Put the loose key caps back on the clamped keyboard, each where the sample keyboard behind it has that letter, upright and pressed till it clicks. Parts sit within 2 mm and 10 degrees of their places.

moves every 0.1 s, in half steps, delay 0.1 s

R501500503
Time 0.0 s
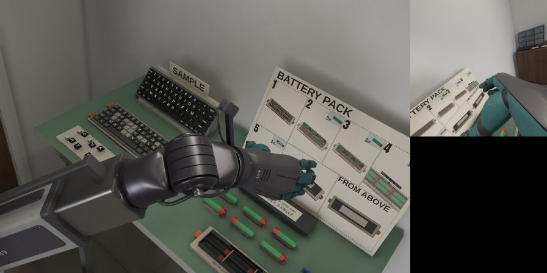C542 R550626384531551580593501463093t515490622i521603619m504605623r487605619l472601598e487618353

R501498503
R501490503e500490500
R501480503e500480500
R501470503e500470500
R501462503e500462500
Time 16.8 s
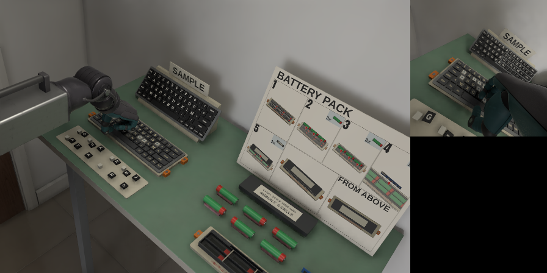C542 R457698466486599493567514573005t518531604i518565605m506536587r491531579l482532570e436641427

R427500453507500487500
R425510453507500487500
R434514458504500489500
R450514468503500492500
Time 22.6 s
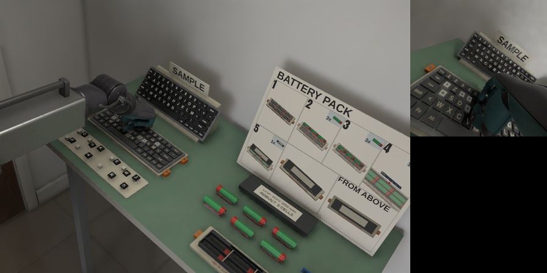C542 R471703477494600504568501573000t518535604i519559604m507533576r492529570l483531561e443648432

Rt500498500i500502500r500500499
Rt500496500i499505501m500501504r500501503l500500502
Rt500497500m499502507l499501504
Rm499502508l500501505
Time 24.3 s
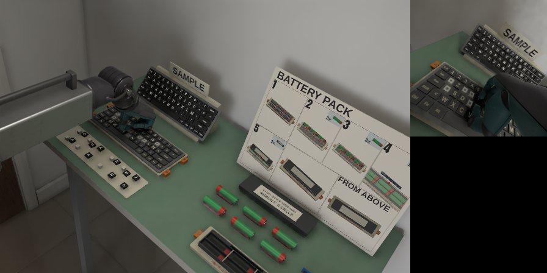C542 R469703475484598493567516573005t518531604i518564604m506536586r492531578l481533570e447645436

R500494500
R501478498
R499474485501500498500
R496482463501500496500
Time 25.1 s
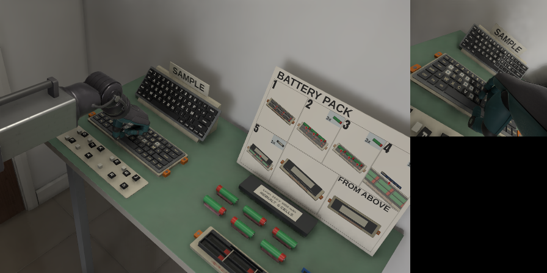C542 R467698460490599494568512572005t517531604i518565606m506536586r491531578l481533570e442641423

R490516418501500492500
R492518433500500494500
R495512460
R499506485
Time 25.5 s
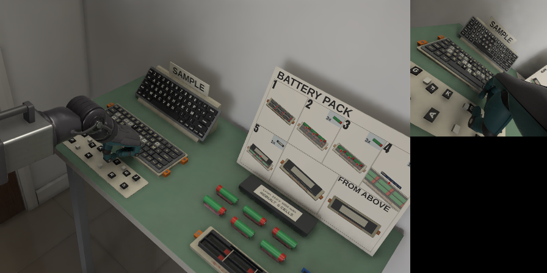C542 R465701443495600495569507572005t517531604i518565606m506536586r491531578l481533570e435644405

R503502499500500500500
hold
hold
R499508502
R499522504
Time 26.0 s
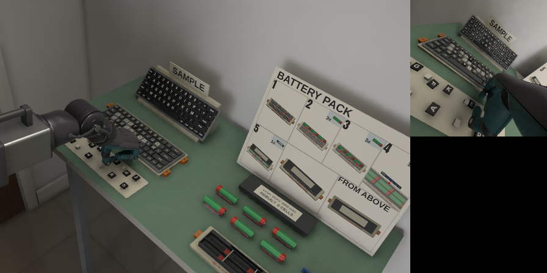C542 R465701442496600495569506572005t517531604i518565606m506536586r491531578l481533570e434645403

R499526504
R499520502
R500512500
hold
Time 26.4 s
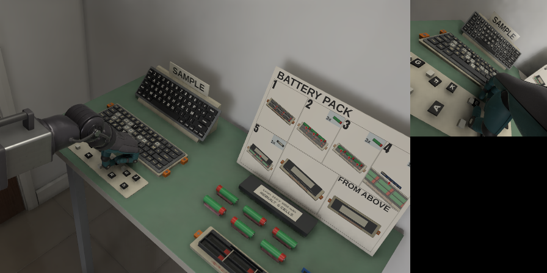C542 R464706443496600495569506572005t517531604i518565606m506536586r491531578l481533570e434649404

hold
Ri500499499
Rt500504500i501496499
Rt500505500i501495499
Ri500499500
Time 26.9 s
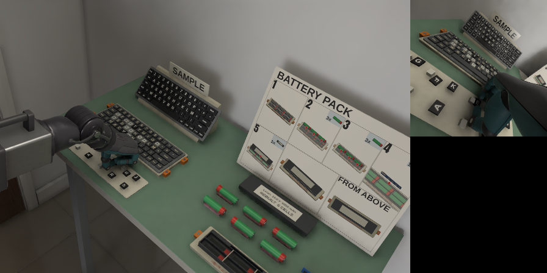C542 R464706443496600495569506572003t517533604i518564605m506536586r491531578l481533570e434649404

hold
Rt500501500
Rt500502500
Rt500502500
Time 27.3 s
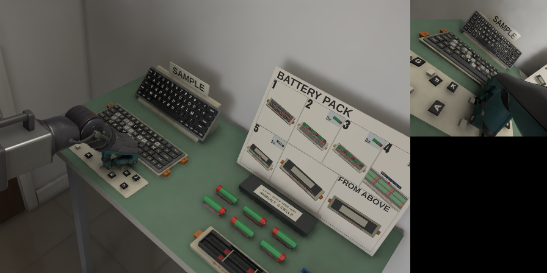C542 R464706443496600495569506572000t517536604i518564605m506536586r491531578l481533570e434649404

Rt500503500
Rt500499499i500497499l501500500
Rt501500498i501496498m500499496r501499496l501499497
R502498501m500498496l502499496
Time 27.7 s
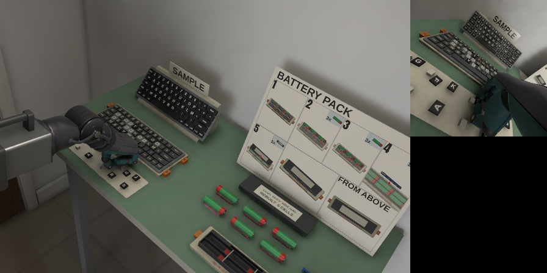C542 R464706443496600495569506572000t517536604i518564605m506536586r491531578l482533570e434649404

R503492499t501502499i501496498m500498496r500499496
R501480498t500502499m500498496r500499496l501499496
R500470500t500502499i500498499m500498496r500499496l501499496
R502474513m500499496r500499496
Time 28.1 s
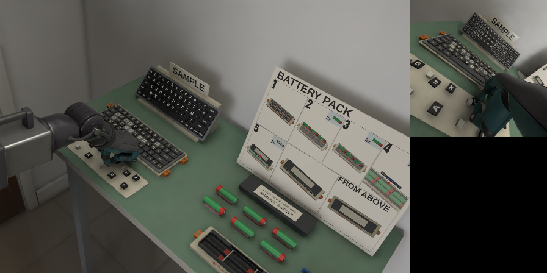C542 R464703443496600495569506572000t518538603i519560603m506534581r492530573l483531565e434647404

R503484535t500498502i500499501m500503507r500502506l499502507
R503490558502500501500t499501502i500497501l499502508
R503492575503498503500t500503501i501496500
R501494558t500504500i501495499
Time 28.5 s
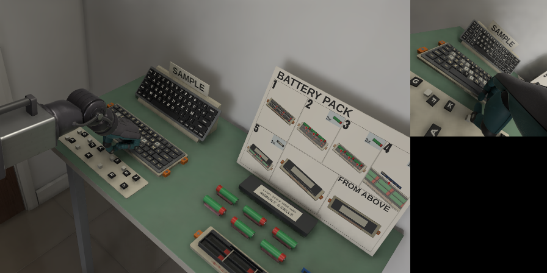C542 R464699452495600496569506572000t517538604i519557604m507536586r492531578l482532569e434644410

R502498524502500501500t500503500
hold
R501500498t500502500i500498499
R501500498500500500500t500497499i499503500
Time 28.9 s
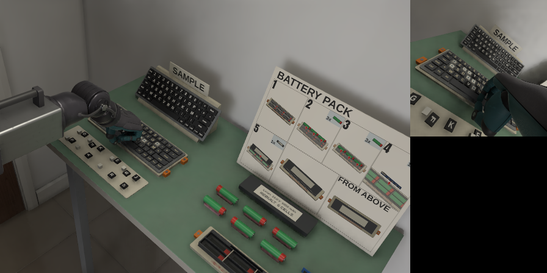C542 R464699458494600497569506572000t517541604i520554603m507536587r492532579l482532570e436644417

R503496486t500494501i499507501
R504492472498498499500t500491500i499509501
R503498455498496499500t500492501i499507501
R505508444498496499500i499504501
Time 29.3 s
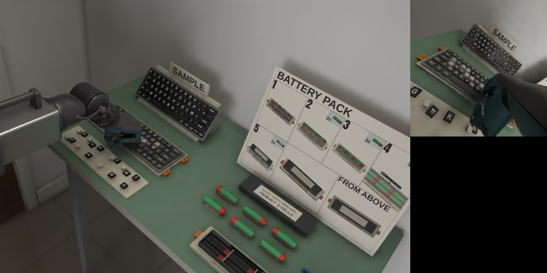C542 R464698453495600496568506573000t517534604i519562604m507536587r492532579l482532570e435643414

R503514450t500498500
R502516463499498497500t500499499
R503512480
hold
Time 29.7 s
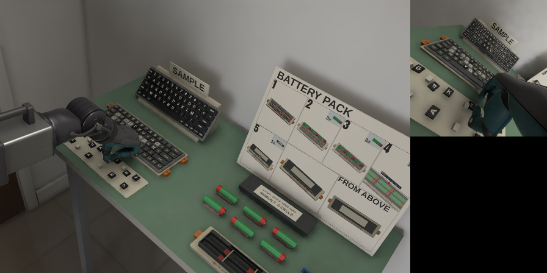C542 R465701444496600495567506574004t518531604i518564605m507536587r492532579l482532570e435645405

R502502501
hold
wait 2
R499514502499500502500
R496526505
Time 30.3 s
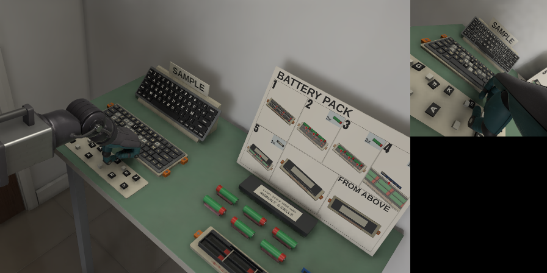C542 R465701443496600495567506574005t518531604i518564605m507536587r492532579l482532570e435645404

R499524504
R500516500
hold
R502502501
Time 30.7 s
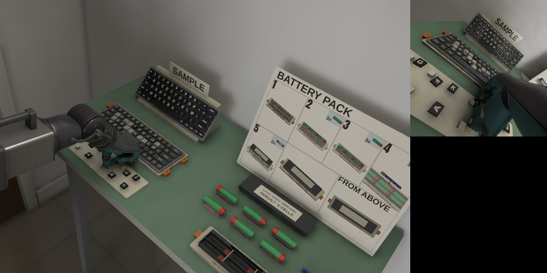C542 R464706444496600495567507574005t518531604i518564605m507536587r492532579l482532570e435649405

hold
hold
Rt500502500i500498499
Rt500505500i501495499
hold
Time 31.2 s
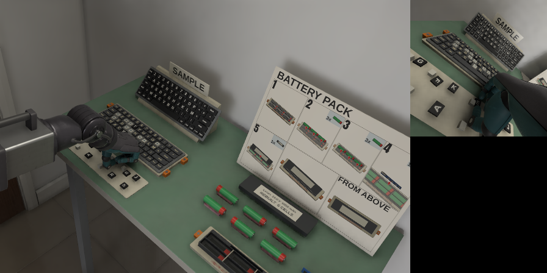C542 R464706444496600495567507574003t518532604i518563605m507536587r492532579l482532570e435649405

Ri501496499
Rt500499499i500499499r500500499
Rt500501498i500498498m500499497r500499496l501499498
Ri500498499m500498496l501499496
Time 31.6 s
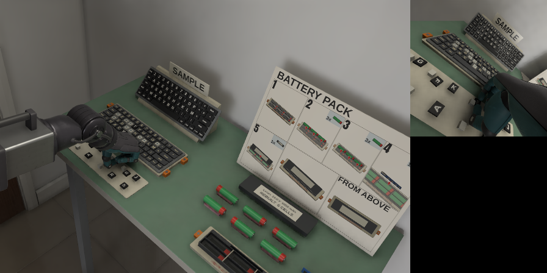C542 R464706444496600495567507574000t517534604i519560604m507536587r492532578l482532570e435649405

R500494500t500503499i500498500m500498496r500499496
R500488500i500497500m500498496r500499496l501499496
R502478501m500498496r500499496l501499496
R501470503t501503499i501496498m500499496r500499496
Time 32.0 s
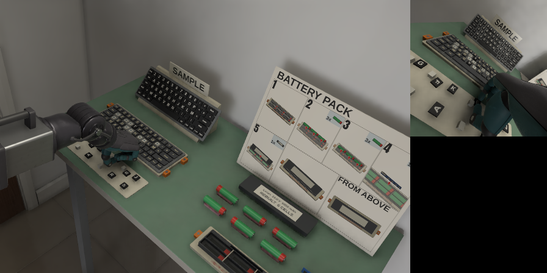C542 R464704444496600495567507574000t518535604i519560604m507534582r492530573l483531565e435648405

R502476520m500499496r500499496l501500498
R503486541501500503500
R503492565503502503500t500503498m500500497r500500497l501501499
R502492579506502502500
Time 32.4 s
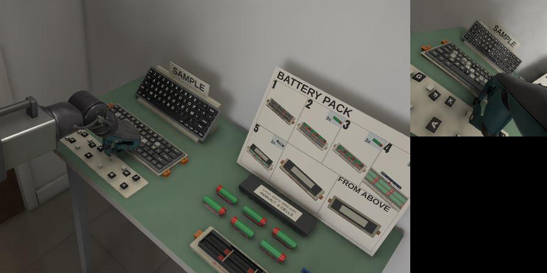C542 R464700450494600495567507574000t518535604i519559604m507533577r492529570l483530562e435644409

R502494585
R502498585503502503500
R501504587505502504500
R503508584506502502500
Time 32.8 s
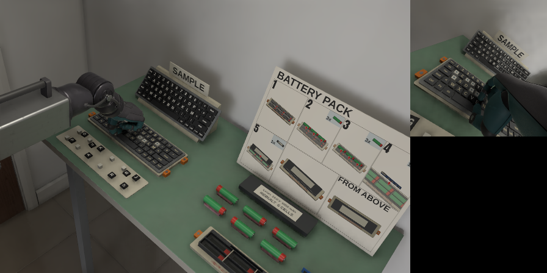C542 R464699469493600498568507573000t518535604i519559604m507533576r492530569l483531561e437643425

R501508568504500501500
R501506551504500501500
R501504528
hold
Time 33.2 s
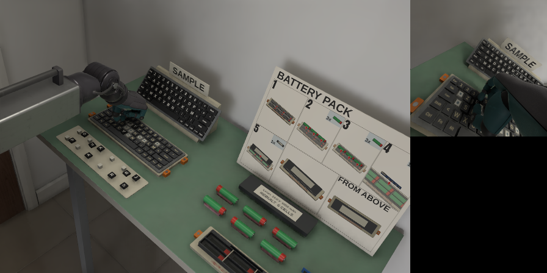C542 R464701483491600500568506573000t518535604i519559604m507533576r492530569l483531561e439645439

hold
hold
hold
hold
R503508499
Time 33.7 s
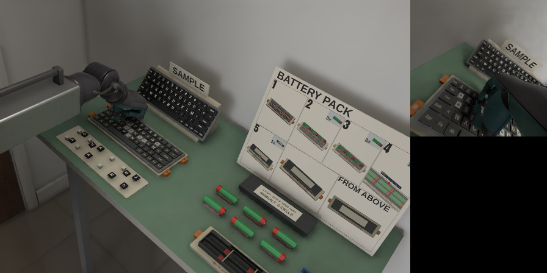C542 R464701484491600501568505573000t518535604i519559604m507533576r492530569l483531561e439646439

R503514499
R503510499
hold
hold
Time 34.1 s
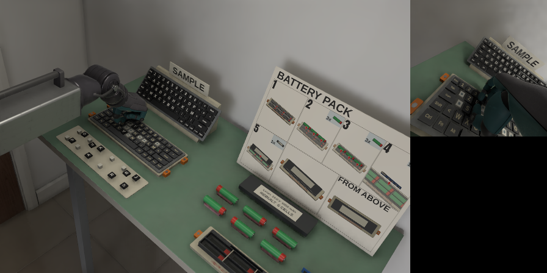C542 R464703483491600501568505573000t518535604i519559604m507533576r492530569l483531561e439647439

Rt499502498i500497498
Rt500501499i500499499r500500499
Rt500499500i500501500r500500501
Rr499500500
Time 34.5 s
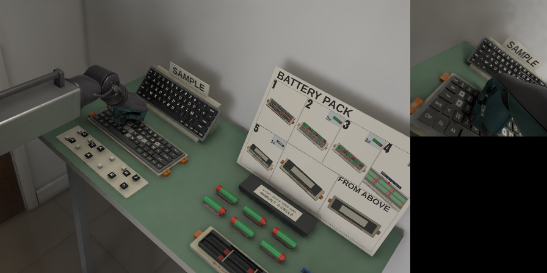C542 R464703483492600501568505573000t518535604i519559604m507533576r492530569l483531561e439647439

Rt500498500r500500499
Rt500497500i500504501m500501503r500500503l500500502
Ri499505501m500502505l499500506
Rm500502505
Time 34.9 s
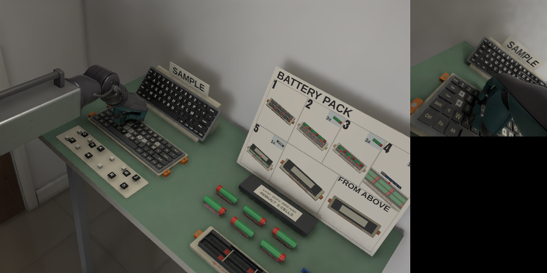C542 R464703483492600501568505573000t518533604i519561604m507533576r492530570l483531562e439647439

Rm500501506r499501503l500501505
Rm500501503r499501503
R501500498499500502500m500500502
R499494497494500506500m500500501
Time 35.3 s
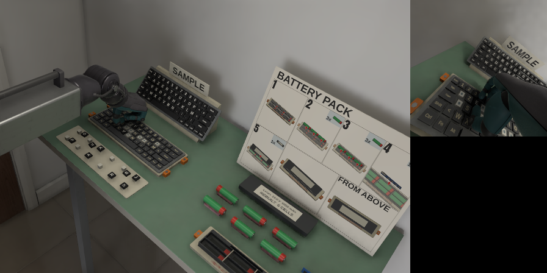C542 R464703483492600501568505573003t518532604i518564605m507535583r492531575l482532568e439647439

R497490497490500511500
R492490493490500511500m499500502r500500501l500500501
R489494490490500509500t499500500m499501502l500500502
R492506493l500501502
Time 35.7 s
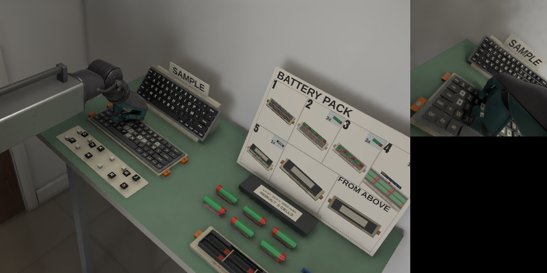C542 R462701482485599495567514573004t518531604i518565605m507535584r491531576l482532568e440644441

R499518497m500501501r500500501
R500514500
Rm500500501
R501506498
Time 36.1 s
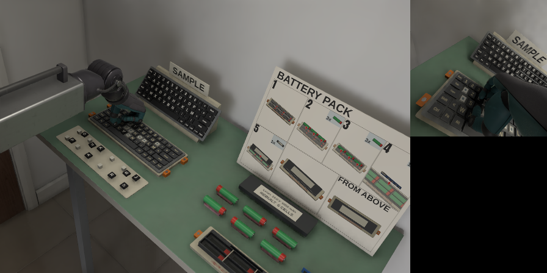C542 R461702481484598493567517572004t517531604i518564604m506536586r491531578l481532570e440645441

hold
R501504498
R501490498
R499474497i499501502
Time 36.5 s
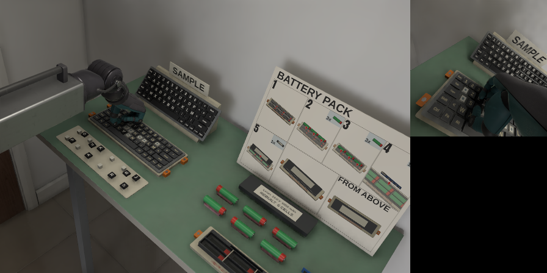C542 R461702481484598493567516572004t517531604i518564604m506536587r491531578l481532570e440645441

R485474488501500498500i500500501
R468486476501500496500i500499500
R451492464503500492500
R439494455503500491500
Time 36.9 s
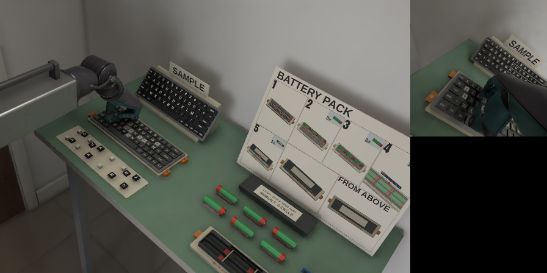C542 R457698479485599493567515572004t517531604i518565606m506536587r491531578l481532570e436641438

R432498451503500491500
R433504449503502491500
R432512451503502491500
R436516452503500491500
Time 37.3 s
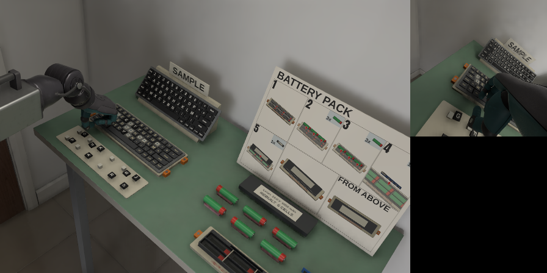C542 R443698468493600496569508572004t517531604i518564605m506536587r491531578l481532570e419642425

R448514461503500492500
R461512472501500496500
R480508485501500498500
hold
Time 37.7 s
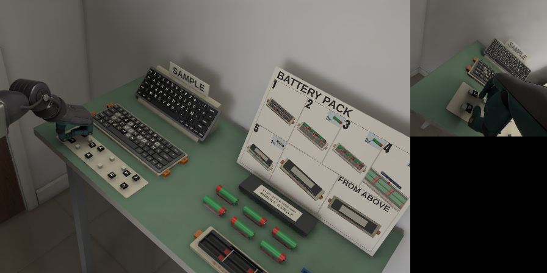C542 R431701460499600499569501572004t517531604i518564605m506536587r491531578l481532570e405646415

hold
hold
R499514502
R499528504
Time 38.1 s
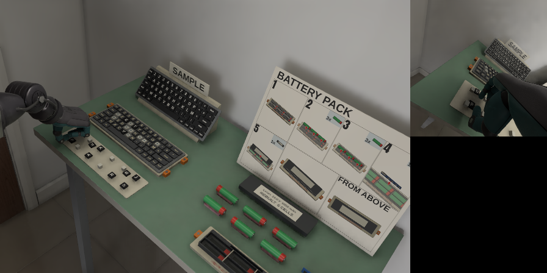C542 R431701459499600499569501572004t517531604i518564605m506536587r491531578l481532570e404646414

R499526504
R501516503
hold
hold
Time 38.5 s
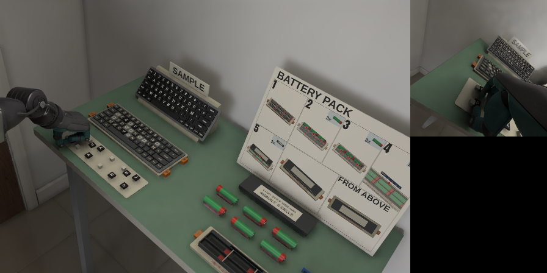C542 R430706460499600499569501572004t517531604i518564605m506536587r491531578l481532570e404650415

R501502498t500502500i500498500
Rt500505500i500495499
Ri501495499
Ri501495499
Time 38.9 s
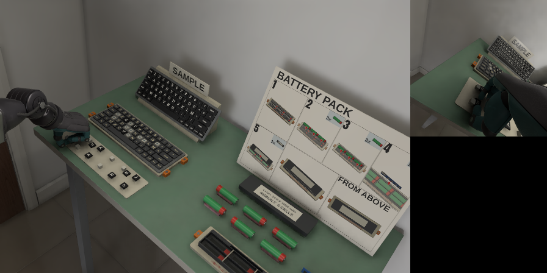C542 R430706459499600499569501572000t517534604i518561604m506536587r491531578l481532570e404650415

Rt500498499i500499500
Rt500501498i500497499m500499498r500500497l501499498
Rm500498496r500499496l502499496
R502494501t501504498i501497498m500498496r500499496
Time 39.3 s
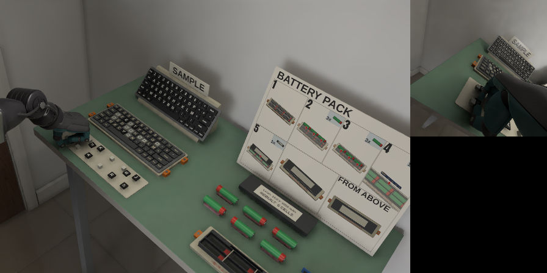C542 R430706459499600499569501572000t517534604i519559604m506535585r491531577l482532569e404650415

R502488501m500498496r500499496l501499496
R503478499m501498496r500499496l501499497
R506470500i500496498m501499496r500499496l501500497
R527476501r500499496l501500498
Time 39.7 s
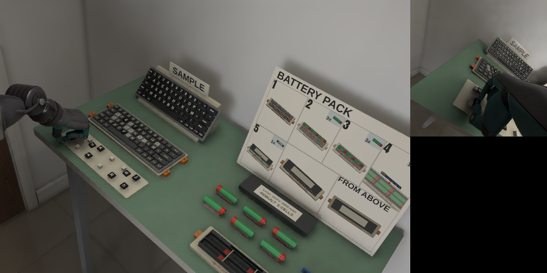C542 R430702459499600499569501572000t518535604i519560604m507533580r492529572l483531564e404648415

R552488501t499502499m500500497
R580492502501500503500
R599492503503500503500
R608494502503500503500
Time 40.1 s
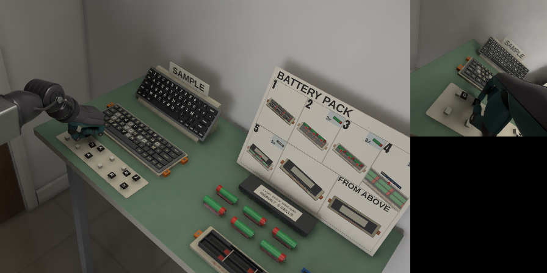C542 R443699460498600500569502572000t518535604i519559604m507533577r492529570l483531562e413645416

R608498502
R607500504504498501500
R607502504
R605504503504500501500
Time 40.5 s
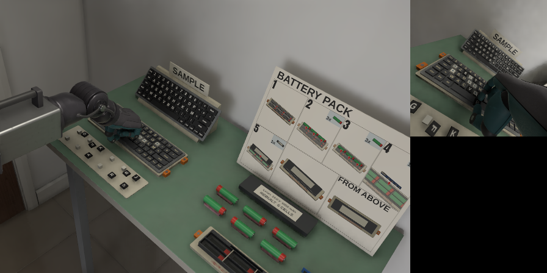C542 R467699461496600502568502573000t518535604i519559604m507533577r492529570l483531562e435644418

R603506502
R587508501502500501500
R563506501502500501500
R534504501
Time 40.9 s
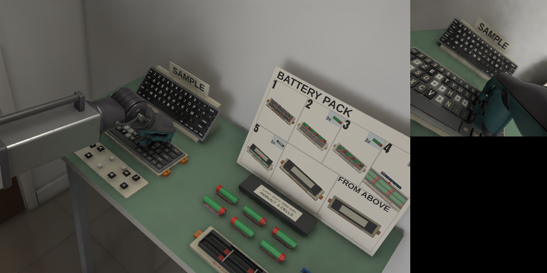C542 R487701462494600503568502573000t518535604i519559604m507533577r492529570l483531562e455646419

hold
hold
hold
hold
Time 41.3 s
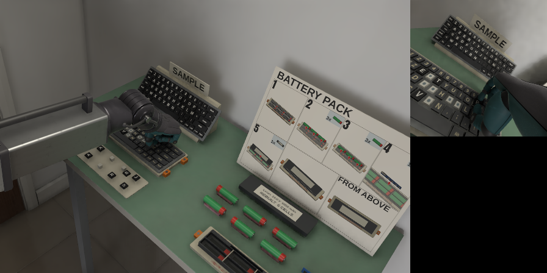C542 R489701462494600503568501573000t518535604i519559604m507533577r492529570l483531562e459647419

hold
R500508500
R500514500
R500510500
hold
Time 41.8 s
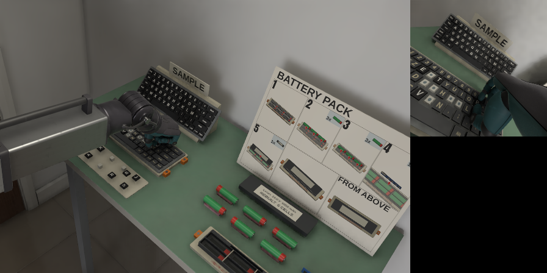C542 R489702462494600503568501573000t518535604i519559604m507533577r492529570l483531562e459648419

hold
Ri501497499m500500499
Rt500501500i500499500r500500499
Rt500499500i500501500m500500501r500500501
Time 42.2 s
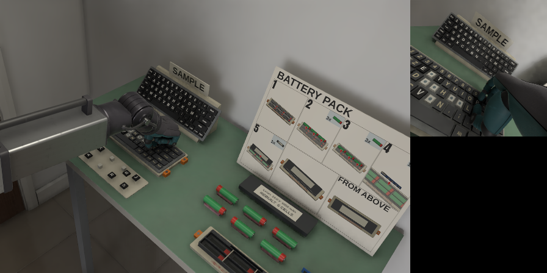C542 R489703462494600503568501573000t518535604i519559604m507533577r492529570l483531562e458648419

Rm500500501r499500500
Rt500498500i500502500r500500499
Rt500496500i499504501m500501503r500501503l500500502
Rt500497500i499504501m499502507l499501506
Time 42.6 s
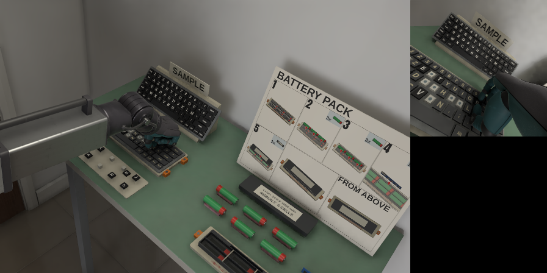C542 R489703462494600503568501573000t517534604i519560604m507533577r492529571l483531562e458648419

Rm499502507
R502500501499500502500i500503500m500501503r500501503
R501496498493500508500m500501502l500501502
R497490497486500514500
